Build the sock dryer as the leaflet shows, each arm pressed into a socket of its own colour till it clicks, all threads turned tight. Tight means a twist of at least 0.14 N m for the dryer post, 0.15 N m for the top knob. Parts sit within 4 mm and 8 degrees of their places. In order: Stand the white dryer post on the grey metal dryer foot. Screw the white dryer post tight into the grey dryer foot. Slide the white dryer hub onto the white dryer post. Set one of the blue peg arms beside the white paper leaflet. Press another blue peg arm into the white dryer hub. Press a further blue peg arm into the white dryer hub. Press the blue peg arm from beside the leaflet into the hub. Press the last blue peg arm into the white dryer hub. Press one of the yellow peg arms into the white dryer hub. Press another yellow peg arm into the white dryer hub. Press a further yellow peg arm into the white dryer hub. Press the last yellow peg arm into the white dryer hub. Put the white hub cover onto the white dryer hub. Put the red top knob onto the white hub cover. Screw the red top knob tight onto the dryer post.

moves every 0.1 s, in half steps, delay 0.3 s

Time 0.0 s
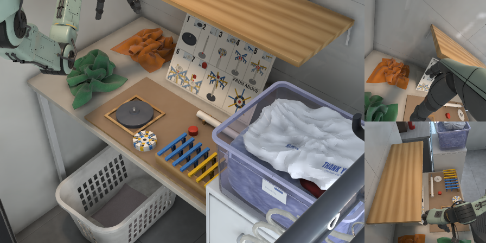C543 R426780699500600500591500542115t519487648i527625649m505626650r484626645e389765609

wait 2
Ri501500500m501500500r500488501
Ri502500500m502500500r500451492
Ri503500500m502500500r502429465
Rm502500500r503438437
Rr503470443
hold
Rr500500491
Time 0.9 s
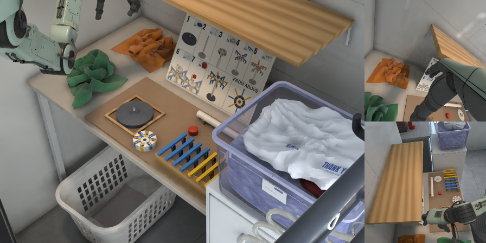C543 R426780699500600500591500542115t519487648i529625649m507626650r483578637e389765609

Ri500499500r500500498
R505504492t500504501i500494501m500496500
R511508479t500507501i500491501m500493500
R529518458t500510501i500489500m500490500
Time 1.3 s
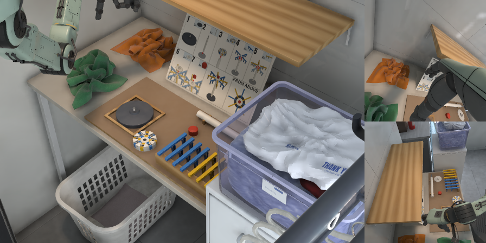C543 R426780699500600500591500542115t519487647i530625649m508626650r486548580e389765609

R549530435500498500500t500510500i500489500m500489500
R568540418500496500500t500511500i500489500m500489500
R581544407500492500500t500511500i500490500m500489500
R587546406500490500500t500511500i500489500m500489500
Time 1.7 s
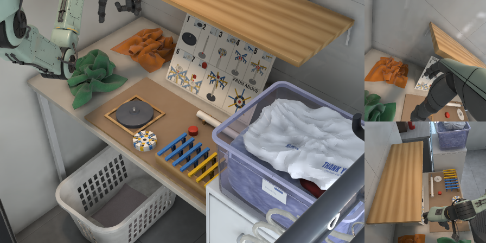C543 R429782694500600500591500542104t520494649i530615650m508619650r486548580e390768605

R591546408500488500500t500511500i500489500m500489500
R592546410500488500500t500511500i501489500m500489500
R594546412500488500500t500510500i501490500m500489500
R596548412498486498500t500510500i500495500m500490500
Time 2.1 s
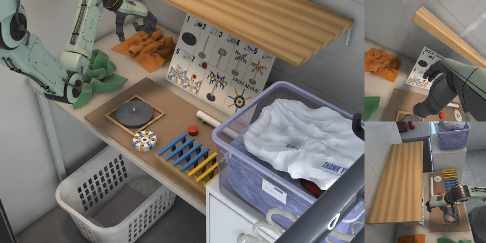C543 R446791675500600500588500547077t520507649i530602650m508605650r486548580e395778588

R596548412498486498500t500502500i500496500m500495500
R596550416500488500500t500502500m500497500
R596550418500488500500t500499500i500499500
R598550419500488498500t500510499i499495499m500495499r500500498
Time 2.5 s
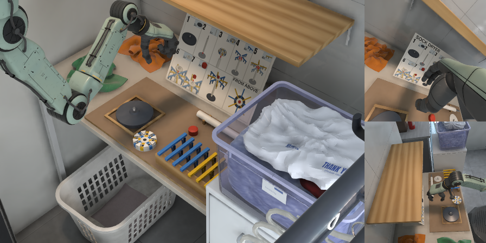C543 R467801655500600500583500556052t520520649i531590650m508592650r486548580e400783572

R598554421500488498500t500501500i499500500m500499500r500501500
R599556425500488498500t500503500i500499500m500499500
R601558427500488498500t500498500i501503500m500502500r500500501
R599562433500490498500
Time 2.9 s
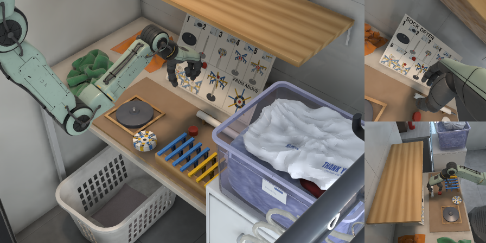C543 R492814635499600500576501565043t520525648i530586650m508587649r486548579e408784562

R596564441500494498500i500501500
R581562457500496498500
R562558476
R539548491
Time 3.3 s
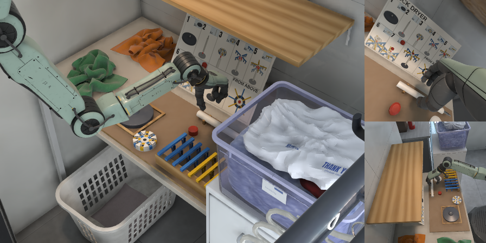C543 R511826621499600500571500571045t520524648i531588650m508588649r486549580e416781559

R516536501
R502520504
hold
R500500502
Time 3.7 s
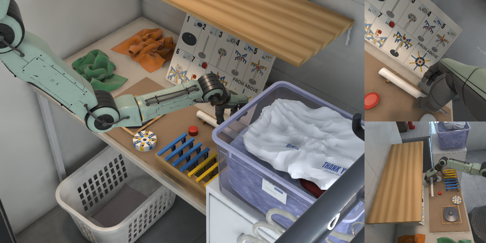C543 R525839614499600500569500572045t520524648i531588650m508588649r486548580e427776559

hold
hold
hold
R500514500
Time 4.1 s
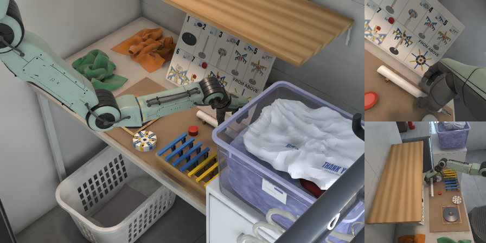C543 R526841614500600500569500572045t520524648i531588650m508588649r486548580e428776559

R500528502
R500538502
R500540500t500501500i500499500m500499500
R500532500t500505500i500495500m500496500
R500520500500500500500
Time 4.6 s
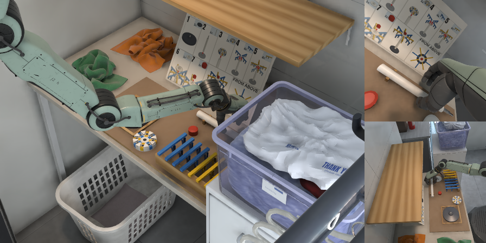C543 R526845614500600500569500572045t520524648i531588650m508588649r486548580e428776560

Ri500495500m500496500
R498502500t500503500i500495500m500496500
Rt500503500i500495500m500496500
Ri500495500m500496500
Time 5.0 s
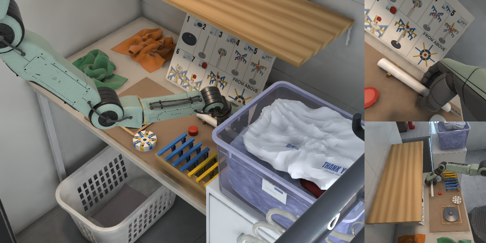C543 R526852614500600500569500572038t520528648i531584650m508585649r486548580e430775560

Rt500503500i500495500m500496500
Rt500503500i500495500m500496500
Rt499504500i500495500m500496500
Rt499504500i500499500m500496500
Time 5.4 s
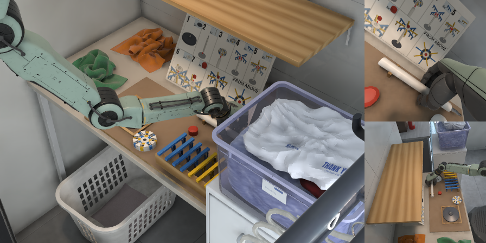C543 R526852614500600500569500572030t520531648i531578650m508581649r486548580e430775560

Rt500504500m500496500
Rt500499500m500496500
Rt500506499i499495499m500498499r500500499
Rt501518495i499489497m500493497r500500497
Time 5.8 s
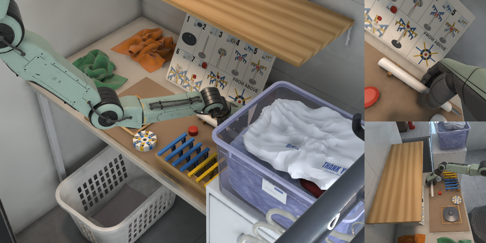C543 R526852614500600500569500572023t520534649i531575650m508576649r486548580e430775560

Rt503529490i498484495m500488494r500500496
Rt503531489i498484494m499487494
Rt503531489i497483494m499486494r500500497
R500498500t503530489r500500497
R500486500r500500497
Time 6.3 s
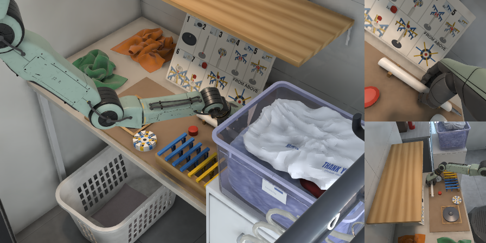C543 R526852614500600500569500572019t520536648i531574650m508574649r486548577e430775560

R500470500r500501497
R490454503r500501497
R473444508500498500500
R453440517496496498500r500501497
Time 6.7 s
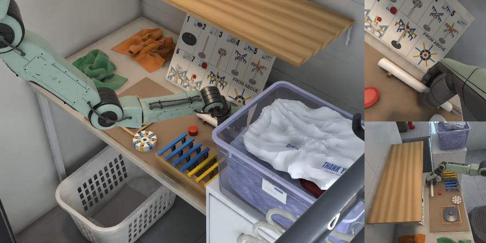C543 R526850614500600500569500572018t519536648i531573650m508574649r486548573e429775560

R434442524496492498500
R426446529491490491500
R422452531480486477500r500501498
R420456531472484466500
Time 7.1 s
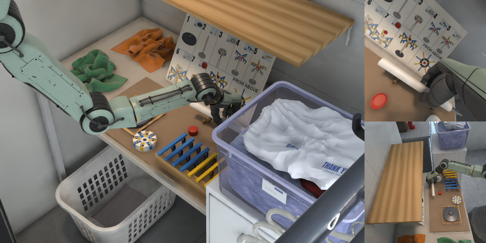C543 R518838617502600499568500573018t519536648i531573650m508574649r486550570e422779559

R418458530469486462500
R418460530467486458500
R420464531467484456500
R420466529469484454500
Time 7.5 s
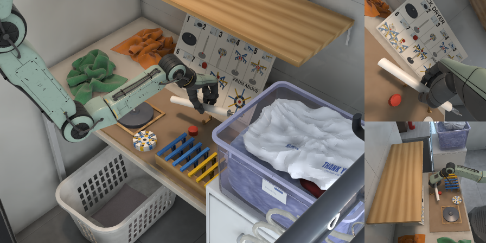C543 R502827622522596484560499580018t519536648i531573650m508574649r486551567e406785558

R422468527471486454500
R422472527473486454500
R424474527475486452500
R424474525475486452500
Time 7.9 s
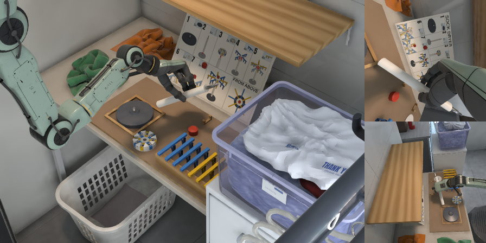C543 R486818628556576467551500586018t519536648i531573650m508574649r486551567e390789555

R426476523475486452500
R428478523477486452500
R420476525481486451500
R408474528481484451500
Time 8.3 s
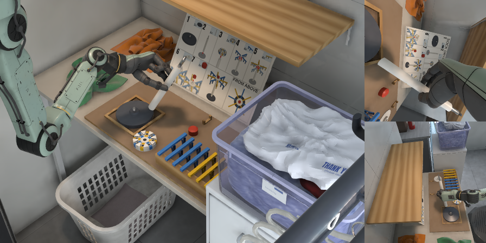C543 R469811634582544463541500591018t519536648i531573650m508574649r486551567e381790548

R406476530485488461500
R414480528493492479500
R436494522
R465514512498500498500
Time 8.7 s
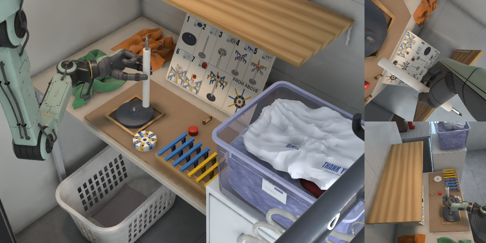C543 R451804640595506470530500595018t519536648i531573650m508574649r486551567e378791543

R488524505
R498524502
R500516500
hold
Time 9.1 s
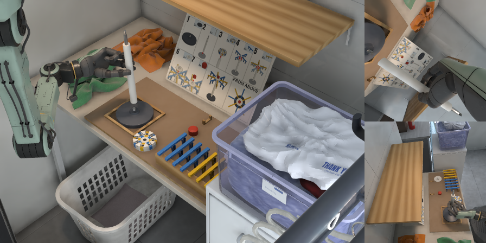C543 R439804644596499473527500596018t519536648i531573650m508574649r486551567e378791545

hold
hold
R502506498502500502500
R502512498
R502514498502500502500
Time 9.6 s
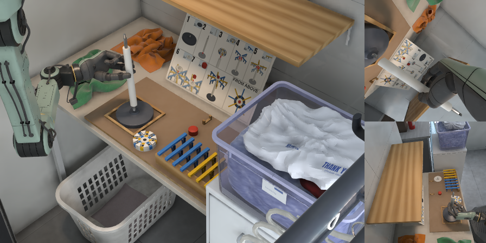C543 R439807644596499472528500596018t519536648i531573650m508574649r486551567e378791546

R502514500502500502500
R502512500
R500510500
R500510500
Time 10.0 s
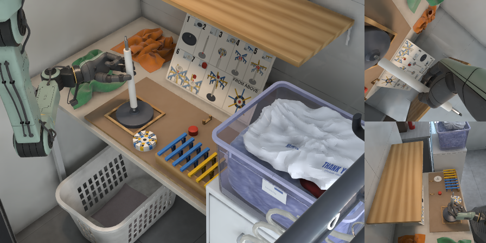C543 R439809644596501472528499596018t519536648i531573650m508574649r486551567e378791546

R500510500
R500508500
R500506500
R502506498500500502500
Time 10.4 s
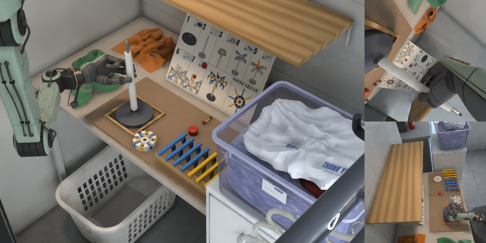C543 R439812644596502472528499596018t519536648i531573650m508574649r486551567e378791546

hold
hold
R502504500500508500500
R504506502500516500500
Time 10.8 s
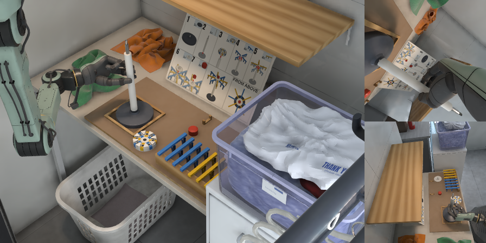C543 R439812644596502472528499596018t519536648i530573650m508574649r486551567e378791546

R506506504498530502500
R506506506498544502500
R507506509498550502500
R508506507500552502500
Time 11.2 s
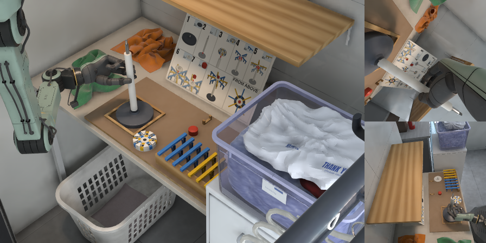C543 R439812644594502467533498594018t519536648i530573650m508574649r486551567e378790550

R508504507500550502500
R508504505500546502500t505528490i498486495m500488495r500501500
R506502502500536502500t502513496i499494498m500495498
R504500502500526502500t500499500i500501500m499500500r500499500
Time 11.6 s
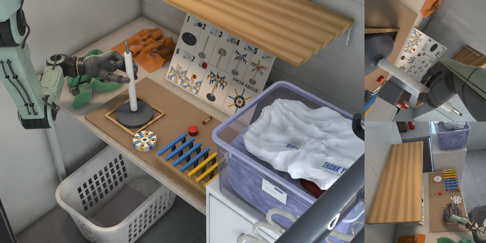C543 R439812644577502437563498577018t518536648i530573650m508574649r486551567e377785574

R502500500500514502500m499501500r500499500
Ri500501500m500501500
Rt500500499i500501500
Rt500499500i500502500m500502500
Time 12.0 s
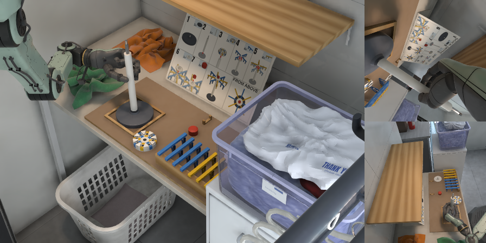C543 R440812645557501418582499557020t519535648i530573650m508574649r486552567e379776594

Rt500495500i500507500m500506500r500500502
R500496500t501492500i500510500m500511500r500499506
R500482500i500510500r500499506e500482500
R500466500t501496500r500499507e500462502
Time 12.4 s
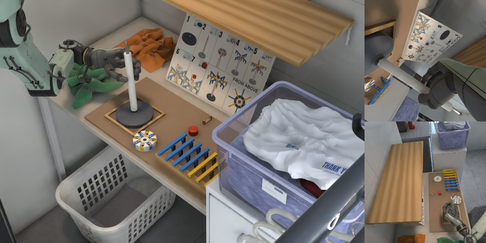C543 R440812644556502417583499556023t518533648i530576650m508576649r486551567e380775595

R500454500i500502500r500499506e500456500
R500450498r500499506e500462496
R500452498e500462496
R500456500e500460500
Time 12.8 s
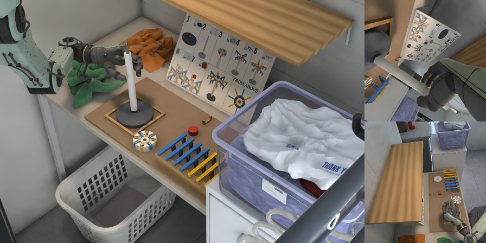C543 R440807644556502417583499556042t519526648i530587650m508587649r486549575e380769595

R500460500e500458502
R500460500e500458502
R500466500e500456506
R500480500e501462508
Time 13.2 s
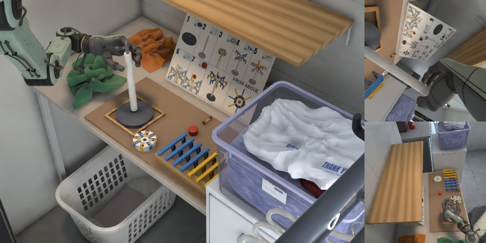C543 R440798644556502417583499556042t519525648i530587650m508587649r486549580e380763594

Re500482506
hold
hold
hold
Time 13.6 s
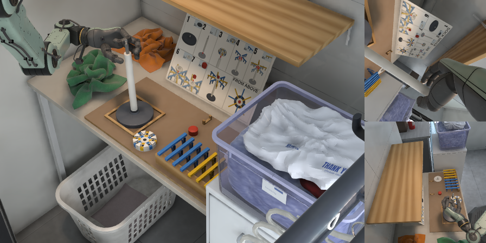C543 R439791644556502417583499556042t519525648i530587650m508587649r486549580e380754595

hold
R500494500506500504500
R500486500513500509500
R500478498521500513500
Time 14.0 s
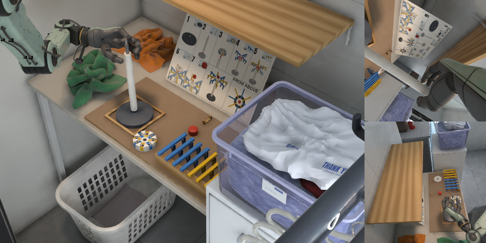C543 R439791644556502417583499556042t519525648i530587650m508587649r486549580e380753595

R500476496525500518500
R502474496527500520500
R502478496533500522500
R502484496540500525500
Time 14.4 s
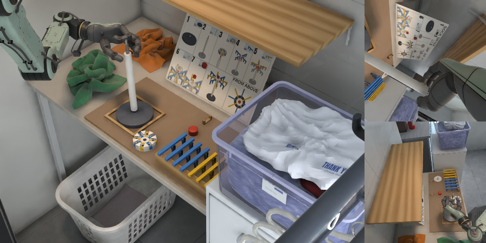C543 R439788644555517418583499556042t519525648i530587650m508587649r486549580e380756591

R502488496542500527500
R502490494538492529500t500503500i500496500m500497500
R500492494532478526500t500505500i500495500m500496500
R501494492528468524500
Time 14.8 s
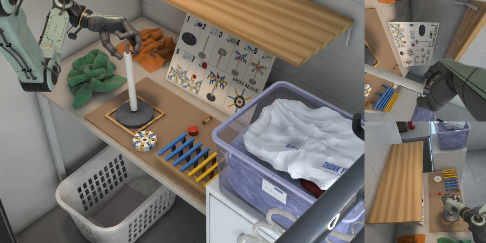C543 R440785644549548427583500556042t519525648i530587650m508587649r486549580e381760582

R501496492525462522500t500501500i500499500m501500500
R501498490521454521500t500506499i500497499m500498499r500500499
R501500488516446523500t501512497i500493498m500494498r500500497
R503502488513446521500t501518496i499491498m499491498r500500497
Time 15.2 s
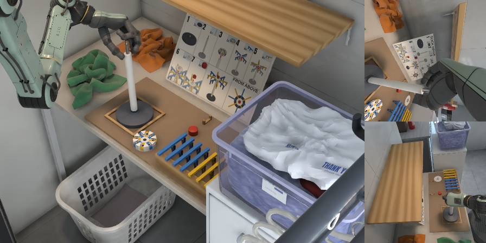C543 R439785644548573451571501570034t520530648i530582650m508583649r486549579e382765569

R505502490511450521500i499492498r500500497
R504500494509454521500t499493502i500505502m500503502r500500503
R506502496505456520500t499490502i501506501r500500505
R506502498503454520500t499488502i501506501
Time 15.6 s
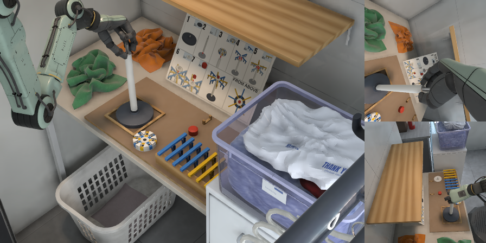C543 R439785643548585479538501592019t520539647i530576649m508577647r486549576e381768552

R506502498502452522500t500495501i500502500r500500502
R506500496500452522500t500500501
R506498496496450524500t500502500i500499500
R506500498492442528500
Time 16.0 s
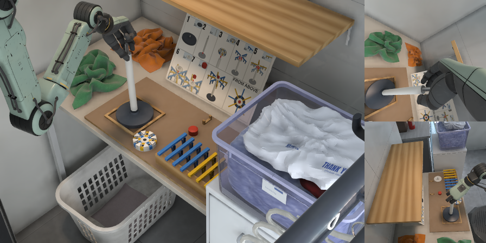C543 R439785643538592498504500600033t519529649i531582650m508581650r486549580e381769548

R508502503488432529500
R510504503484430529500
R510508503482434527500
R506514500485448521500t500504500i500497500m500497500
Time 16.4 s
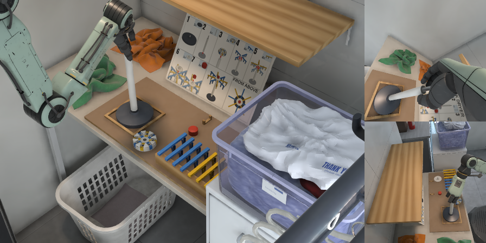C543 R439785643519598508462500593032t519531649i531582650m508581650r486549580e390767555

R500518500489472511500t500506500i500495500m500495500
R498516500i500495500
R498508500498498502500t500505500i500495500m500495500
Rt500505500i500495500m500495500
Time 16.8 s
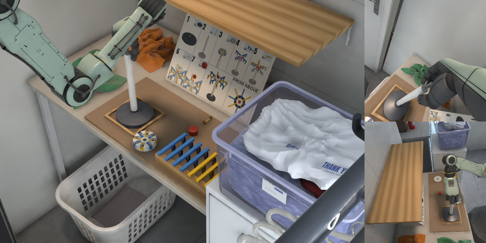C543 R440787643500600502426499567029t519532649i531580650m508580650r486549580e407761569

Rt500500499i500495500m500495500
R500502500t500502499i500499500m501500500
Rt501509498i499497499m500497499r500500498
R500500500500504498500t501517496i499494498m500495497r500500496
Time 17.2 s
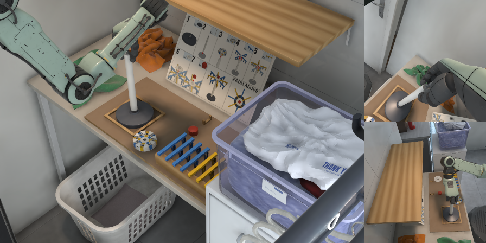C543 R440789643499600500425499566019t519537649i531574650m508574650r486549580e409760571

R500500500500518500500t502521494i498491497m499492496
R500500500500536500500r500500496
R500500500500560500500t502520494i498490497m500491497r500500497
R500500502500582500500r500500497
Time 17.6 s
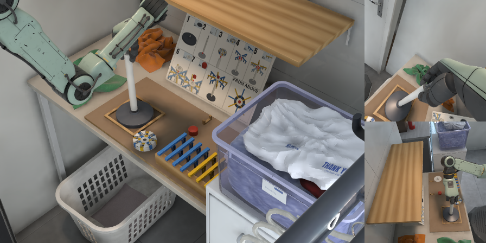C543 R440789643500600500427500568016t519538649i531574650m508573650r486549577e408760570

R500500502500588498500r500501497
R500502500500584498500r500501497
R500502500500580500500
R500502502500576500500t503520494m499491496r500501497
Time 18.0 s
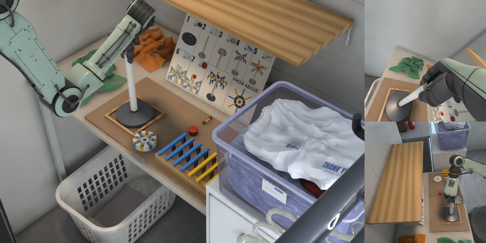C543 R440789643499600500469500595016t519538649i531573650m508573650r486549573e400764562

R500502502500572498500
R500500500500568498500
R502500502500568500500r500501498
R502502502500568500500
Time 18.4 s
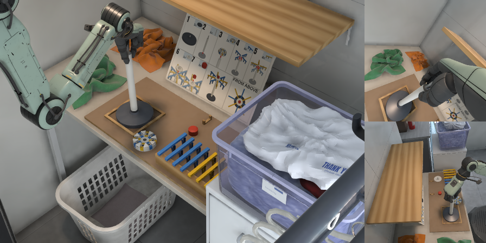C543 R440789643499600500529500596016t519538649i531573650m508573650r486550570e388768553

R502502502498568500500
R502502502498570500500
R502502502498572500500
R502502500498576500500
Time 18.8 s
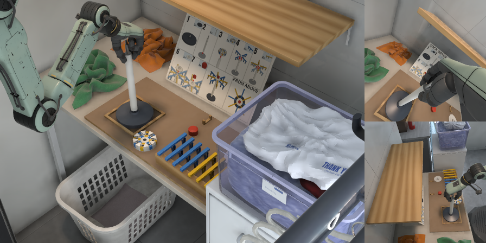C543 R440789643499600500573500569015t519538649i531573650m508572649r486551568e384768551

R502502500498580500500
R502502500498582500500
R502502500498572500500t501510497i499496498m500496498
R502500500498550502500t501500500i500499500m500499500
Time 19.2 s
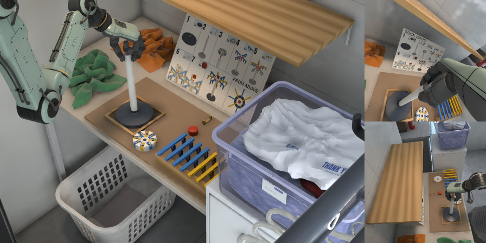C543 R440789643499600501598500519015t519538649i531573650m508572649r486551568e384767558

R502500500498528502500t500499500i500501500m500501500
R502500500498512502500i500501500
Rt501500500i500502500m500501500
Ri500502500m500502500
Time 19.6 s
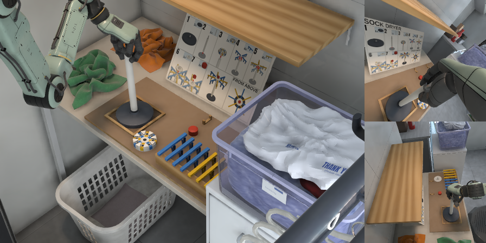C543 R440789643500600501596500473018t518536649i531573650m508573650r486551568e386764570

Rt501496500i500505500m500505500r500500501
Rt501496499i500505500m500506500r500498505
Rt501497499m500504500r500499506
Rt501500499r500499506
R500500498500492500500t500501500r500499506
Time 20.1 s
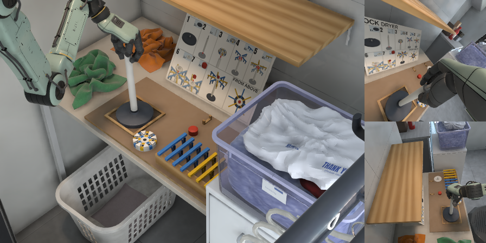C543 R440789643500600500595500470022t519534649i531576650m508576650r486551568e387764572

R500500500500476500500r500499506
R500502500500452500500r500499504
R500500500500428500500r500499502
R500500498502418500500
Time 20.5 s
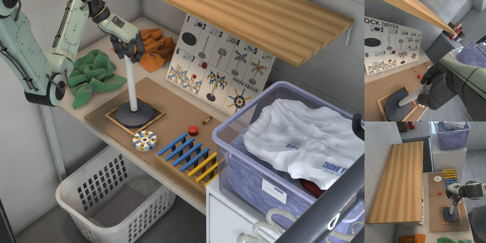C543 R440789643499600500596501473029t520532648i531580650m508579650r486550575e387764571

R500500498502420500500r500500501
R500500498502424500500
R500500500502428500500
R500500502502430500500
